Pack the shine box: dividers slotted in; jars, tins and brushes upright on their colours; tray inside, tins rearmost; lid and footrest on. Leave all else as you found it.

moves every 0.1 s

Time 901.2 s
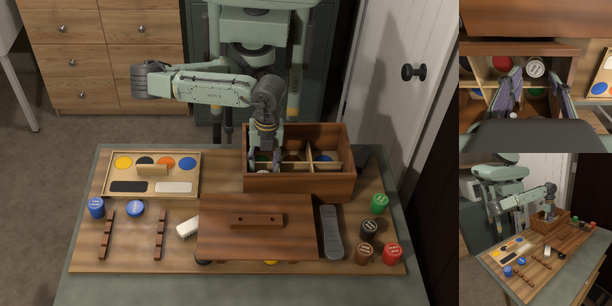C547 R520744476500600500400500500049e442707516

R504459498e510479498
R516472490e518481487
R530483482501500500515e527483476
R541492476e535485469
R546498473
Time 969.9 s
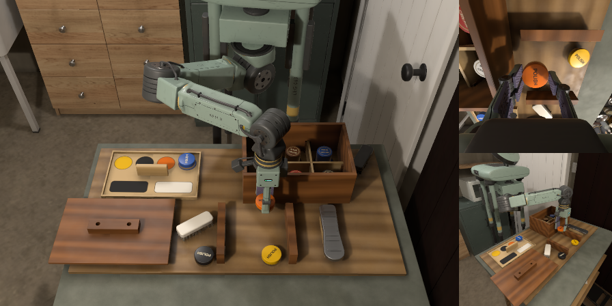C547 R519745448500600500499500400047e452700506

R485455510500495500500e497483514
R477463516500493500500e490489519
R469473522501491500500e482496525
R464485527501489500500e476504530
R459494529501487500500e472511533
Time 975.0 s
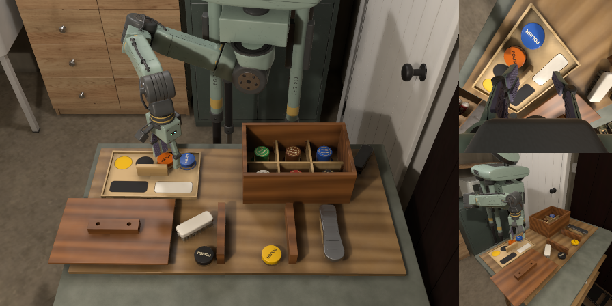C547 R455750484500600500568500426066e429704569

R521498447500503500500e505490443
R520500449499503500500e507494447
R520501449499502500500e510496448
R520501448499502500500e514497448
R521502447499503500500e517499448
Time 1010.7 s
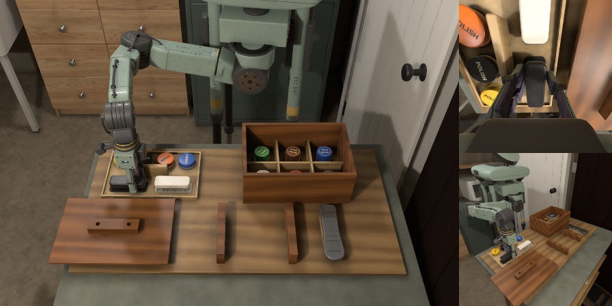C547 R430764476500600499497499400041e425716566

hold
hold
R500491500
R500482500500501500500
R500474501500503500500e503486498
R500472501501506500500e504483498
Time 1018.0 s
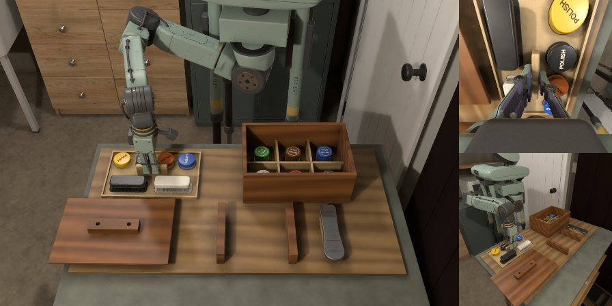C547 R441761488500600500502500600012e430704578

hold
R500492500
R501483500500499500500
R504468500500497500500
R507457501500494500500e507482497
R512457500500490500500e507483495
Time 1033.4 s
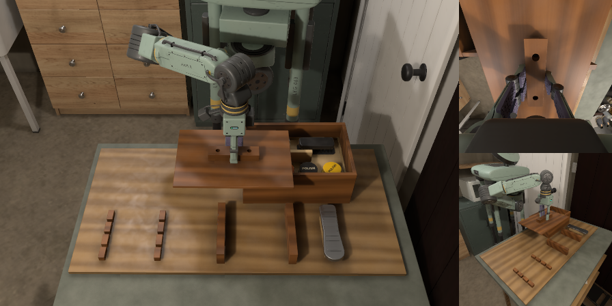C547 R503726470499600499499499400032e441690532

R552498522e512500475
R554498523e516499471
R554499523e519502466
R551501522e522504464
R547503520e524508462
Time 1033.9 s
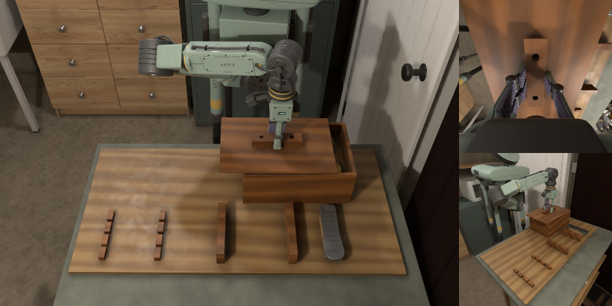C547 R531727482499600499499499400032e451690516

R540506517e523504470
R527510511
R514513506
R505510502
R501504500
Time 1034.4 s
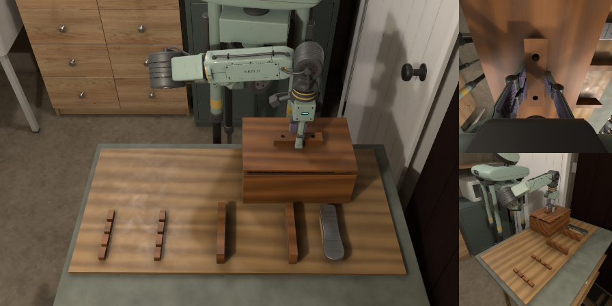C547 R543732487500600500499500400032e457692507

hold
hold
hold
R500499500500499500500
R500500501
R500504501
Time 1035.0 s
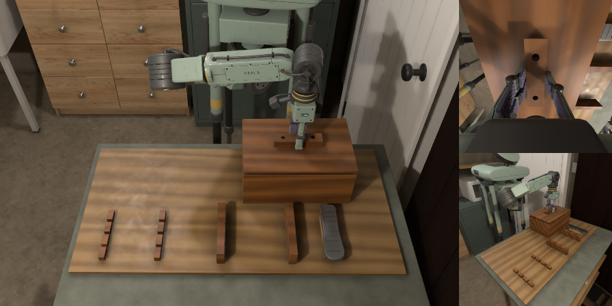C547 R543733488500600500500500400032e457692507

R500506500
R500505500
R500502500
hold
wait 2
R500502500500500500512
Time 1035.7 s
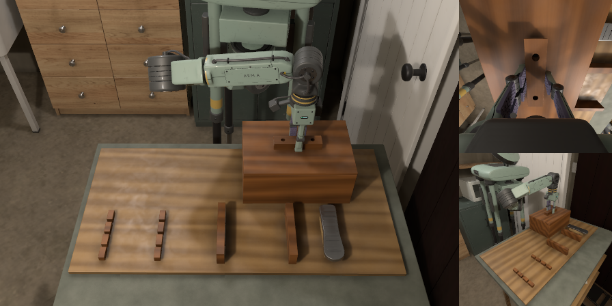C547 R543735487500600500500500400032e457693506

hold
hold
hold
hold
hold
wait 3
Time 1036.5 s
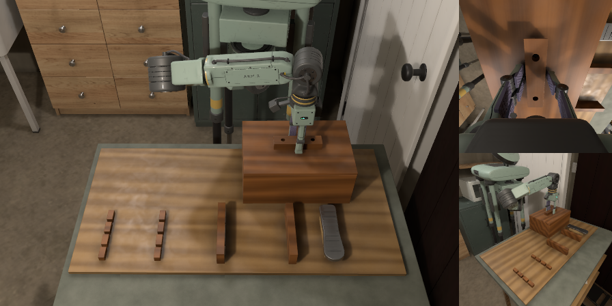C547 R543736487500600500500500400044e457694506

R500492500
R500484500
R501480497500497500500e505492501
R503481493500494500500e507493498
R505486487500489500500e510499491
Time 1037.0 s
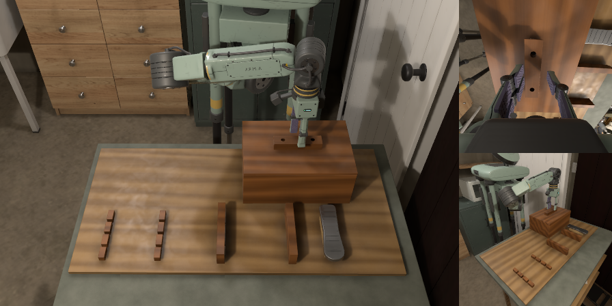C547 R544727485500600500507500400044e459691506

R506492481500484500513e512505486
R508496478500482500500
R508497477500481500500
R508498478500481500500
R508499478499482500500
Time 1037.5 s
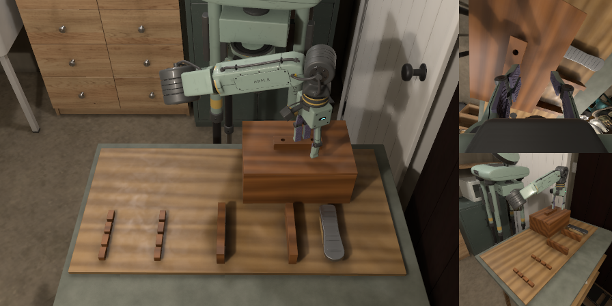C547 R548725474500600501540501408057e466695497

R508500478499482500500
R508500479499482500500e514506488
R508501478499481500500e514506489
R508501478499481500500e514505490
R509502478500482500500e512497495
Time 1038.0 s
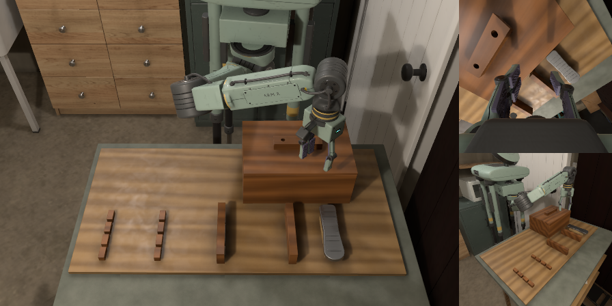C547 R552725461500600500569500428057e473700490

R508503479500482500500e511494497
R508504478499482500500e511501494
R508505478499482500500e513507490
R508507478499481500500e514509489
R508509478499481500500e513509491
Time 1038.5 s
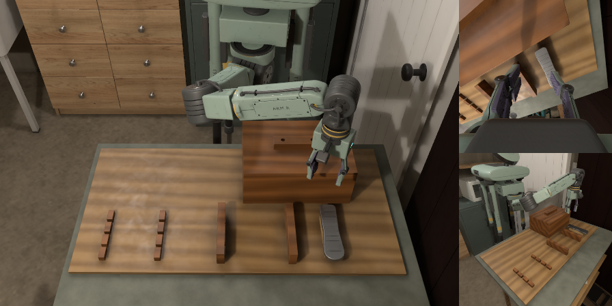C547 R557728449500600500590500456057e481701486

R508512478500481500500e512506493
R508514478500482500500e510499497
R508519478499482499500e508502496
R508525478499482499500
R507534481499484500500
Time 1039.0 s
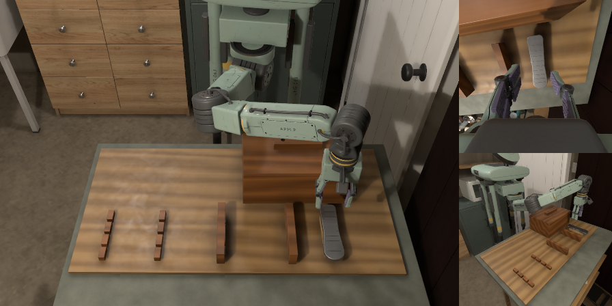C547 R561739438500600500599500488057e487704482

R506542485499486500500
R504540491500492500500e500520494
R502534496500497500500e496513498
R500520499e496509499
R500510500
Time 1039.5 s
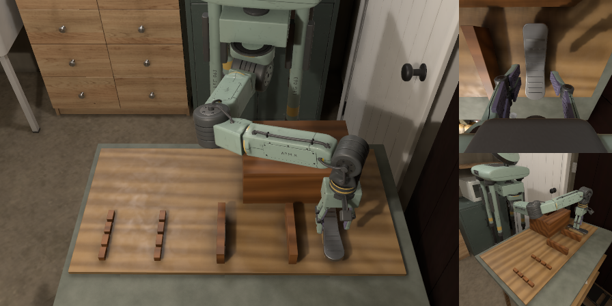C547 R562756434500600500600500499057e487714479

R500503500
hold
hold
R500507500
R500514500
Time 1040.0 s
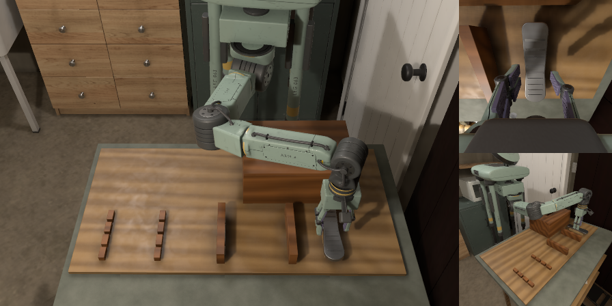C547 R562758434500600500600500499057e486715479

R500516500
R500514500
R500508500
hold
R500500500500499500500
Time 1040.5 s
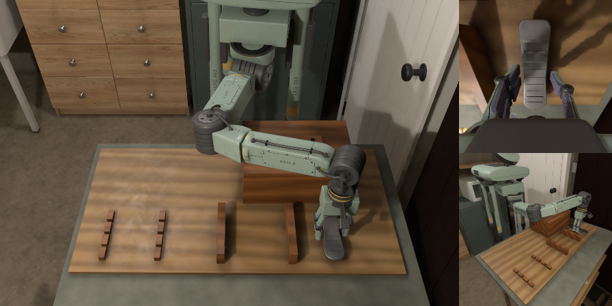C547 R562763434500600500600500499057e486718479

R500499500500499500460
R500499500500500500460
R500500500500500500460
R500500500500500500460
R500500500500500500490
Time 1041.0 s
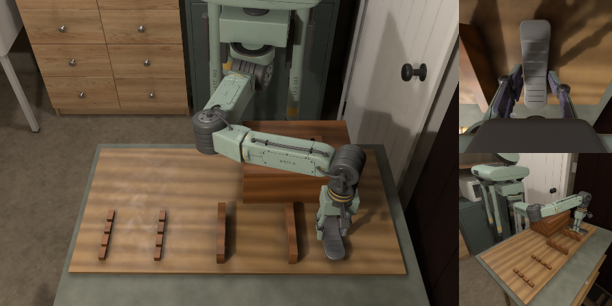C547 R562763434500600500600500499048e486718479

R500500500500500500490
R500500500500500500490
hold
hold
hold
R500493500
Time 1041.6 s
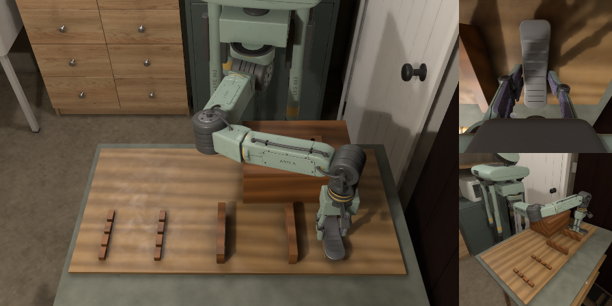C547 R562763434500600500600500499048e486718479

R500484500e501489502
R500468501500501500500e504481503
R499454502500502500500e506476504
R499448505500503500500e507474505
R498447508500506500500e505473507
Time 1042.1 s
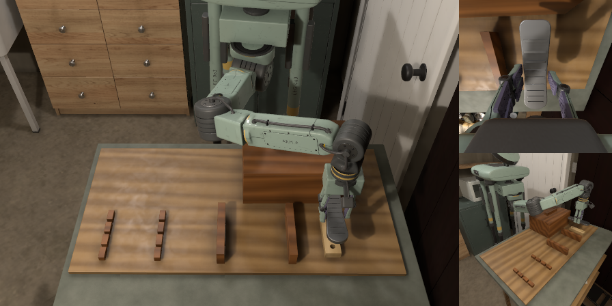C547 R562742436500600500600500495048e488709480

R496450512500510500500e502473509
R494453516500513500500e500474510
R492461519500516500500e496478511
R492470520500517500500e493482511
R492478520500518500500e490484511
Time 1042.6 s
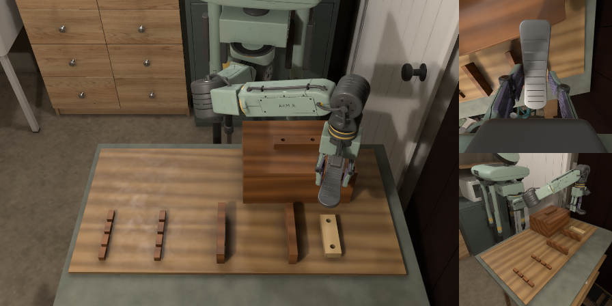C547 R558721445500600499595499468048e486696486

R492483521500518500500e489486511
R492487522501518500500e487488512
R492490522501518500500
R492493522501519500500
R491495522500518500500
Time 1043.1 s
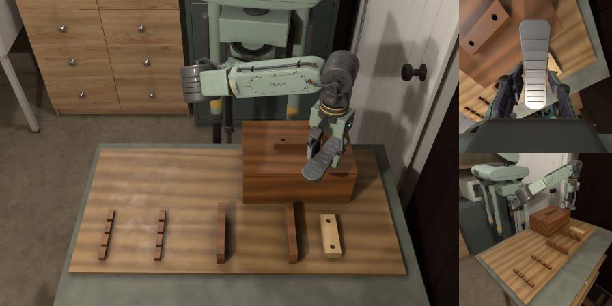C547 R554716457500600500578499438048e479690492

R491497522500518500500e485490514
R492499521501518500500e486489515
R492500521501519500500e487491514
R492500521501518500500e487499509
R492500522500518500500e488504505
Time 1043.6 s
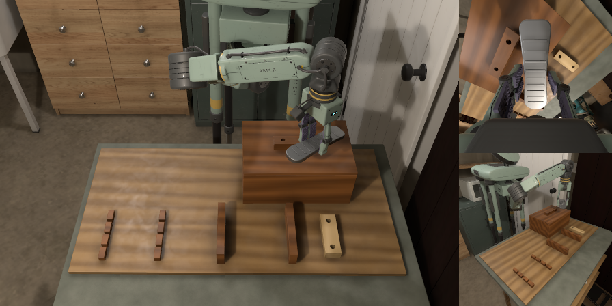C547 R550716469501600500552499415048e471686499

R491500522500518500500
R491501522501518500500
R492501522501519500500e488499510
R493502521501518500500e489505505
R492504521500518500500e488502508
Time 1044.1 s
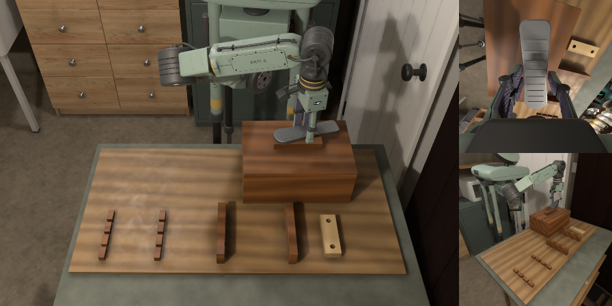C547 R545717480501600500520500402048e464687504

R492507520500517501500e488498512
R493509519501515500500e489504507
R495514513501511500500e491514497
R497517506501505500500
R499513502
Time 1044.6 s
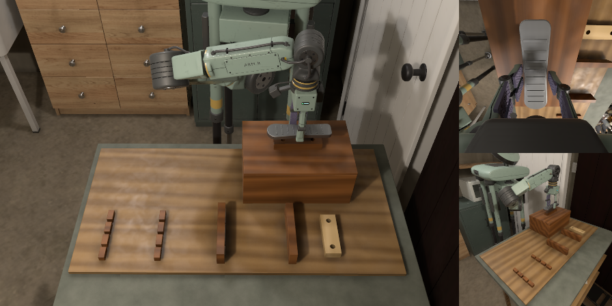C547 R543724487500600500501500400048e459691506

R500505501500500500500
hold
hold
hold
R501500500500501500500
R501501500500502500500
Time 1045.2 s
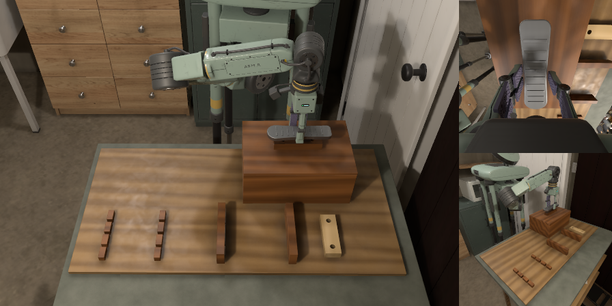C547 R543725487500600500500500400048e459691506

R500504500
R500508500
R500510500
R500510500
R500507500
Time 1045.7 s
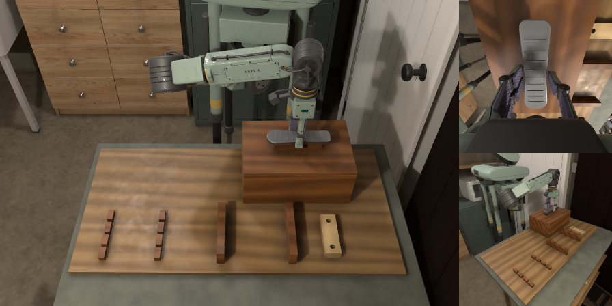C547 R543730487500600500499500400048e458693505

R500504500
hold
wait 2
R500502500500500500513
hold
R500502500
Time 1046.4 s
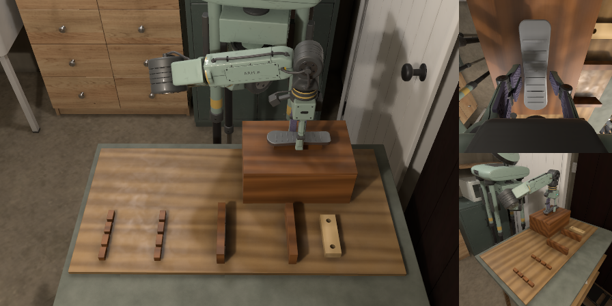C547 R543731487500600500499500400057e458694505

hold
hold
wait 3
R500492500
R500482500500500500540
R500468500500500500540e507485505
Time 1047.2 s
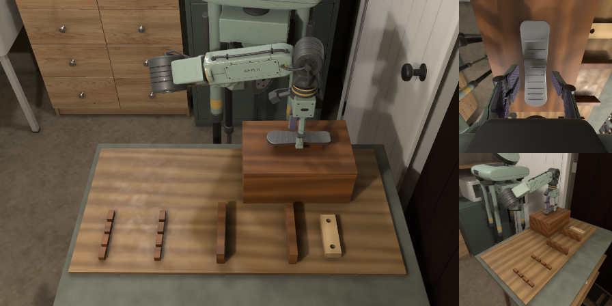C547 R543727487500600500499500400062e458693505

R500457500500500500540e510480507
R500454500500500500540e512480506
R500458500500500500540e512482504
R501469500500500500537e510486503
R501481500
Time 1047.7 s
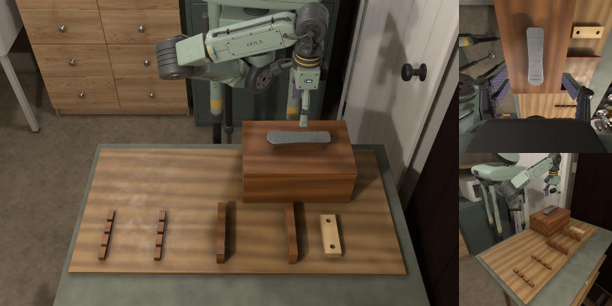C547 R543706487501600500499500400101e464683508

R500491500
hold
hold
hold
hold
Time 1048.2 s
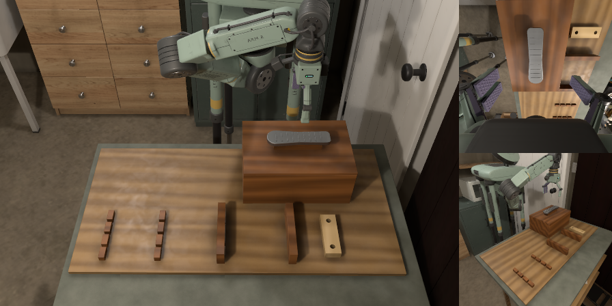C547 R543703487500600500499500400120e464682508

hold
hold
hold
hold
hold
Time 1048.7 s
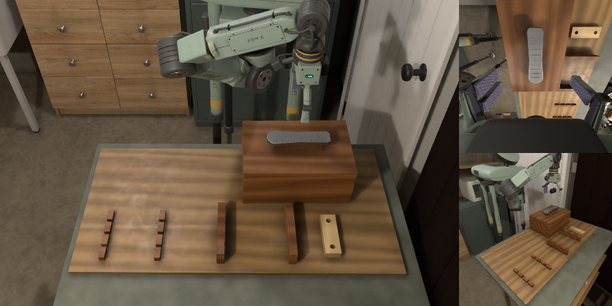C547 R543703487500600500499500400120e464682508

done
